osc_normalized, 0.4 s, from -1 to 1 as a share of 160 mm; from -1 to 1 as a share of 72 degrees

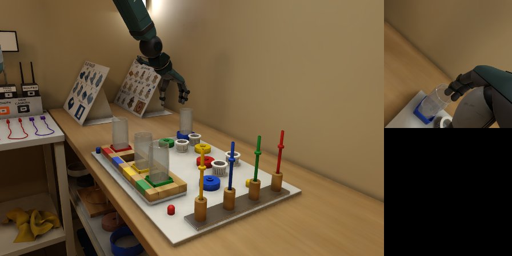R 688 170 179, -1 11 -99, 100 9 0, 66, tips 15 6 124, 21 87 126, 4 88 125. Base. Camera 137 -797 418, 53 80 -30, 84 -55 2

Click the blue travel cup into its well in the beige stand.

[0.345, 0.046, -0.001, 0.029, 0.006, -0.048, -0.38, 0.000, 0.000, 0.000, 0.000, 0.000, 0.000, 0.000, 0.000, 0.000, 0.000, 0.000, 0.000]
